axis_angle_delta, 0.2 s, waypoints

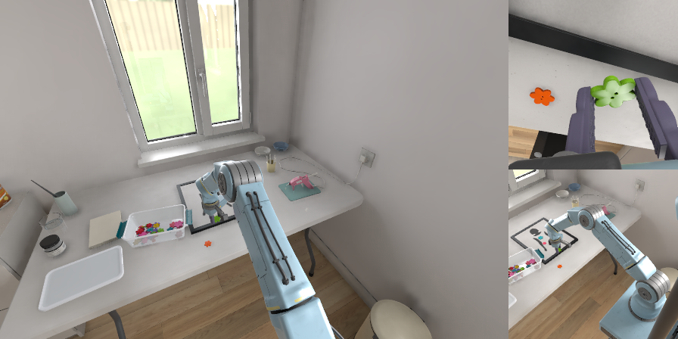R 695 0 798, 0 0 -100, 48 -88 0, 34. Base. Camera 19 144 1504, 74 -38 -55, -46 -89 0

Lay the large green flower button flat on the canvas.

position: 3.7 -2.3 -0.5; rotation: 0.07 -0.03 -1.00 6.5; gripper: 2.4
